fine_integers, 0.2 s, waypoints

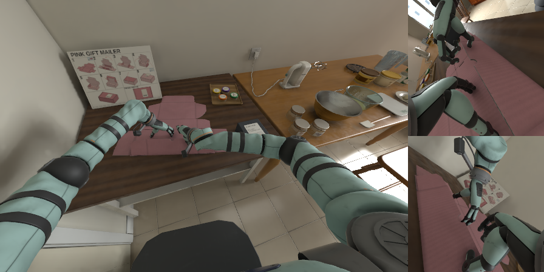R 555 -6 54, 27 13 -95, 86 41 30, 28, tips 11 12 90, 13 68 91, 5 37 63. L 610 100 24, 11 20 -97, -6 98 20, 81, tips 13 11 103, 18 -89 104, 3 -90 105. Base. Head -11 43. Camera 152 -16 580, 60 -14 -79, -19 -98 3
55475,-618,5388,15734,25038,3803,2758,1141,1230,9003,1315,6804,9114,528,3693,6252,60966,10002,2364,-775,30117,3041,8060,1269,1067,10319,1766,-8887,10368,347,-9012,10496,0,0,0,-1913,7574

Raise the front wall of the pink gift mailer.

52528,-55,7388,15036,25638,3717,2834,1141,1130,9003,1319,6797,9154,530,3689,6272,60722,10459,1172,-619,30213,3753,8060,1267,1035,10330,1768,-8893,10365,820,-8697,10706,-5,10,1,-1894,7572
